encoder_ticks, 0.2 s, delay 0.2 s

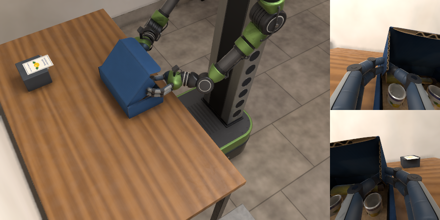R joints -3 -15 62 130 -61 -56, 459 -126 110, 100 8 5, 8 -100 -5, 0, tips 0 -8 144, 12 7 144, -12 6 146. L joints -8 -16 63 137 -56 -60, 458 115 111, 100 -5 5, -6 -100 4, 0, tips 0 6 144, 12 -8 144, -12 -8 145. Torso joints 787. Base. Camera 857 865 1099, -32 -51 -80, -85 53 1
2018,1878,2749,3528,1358,1411,0,0,-8,144,12,7,144,-12,6,146,1954,1870,2762,3603,1408,1367,0,0,6,144,12,-8,144,-12,-8,145,787,0,0,2048

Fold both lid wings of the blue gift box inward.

2039,1867,2747,3502,1325,1420,0,0,-10,144,12,9,144,-12,8,146,1955,1873,2757,3600,1400,1372,0,0,-15,132,12,-3,142,-12,15,133,787,0,0,2048
